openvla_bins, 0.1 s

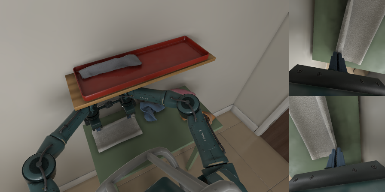R -90 110 949, 0 65 76, -45 -68 58, 4. L -246 171 896, 0 65 76, 44 68 -58, 3. Base. Camera 836, -1 -67 -75

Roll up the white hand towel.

126 126 132 130 127 129 9 126 125 131 132 126 130 8 128 128 128
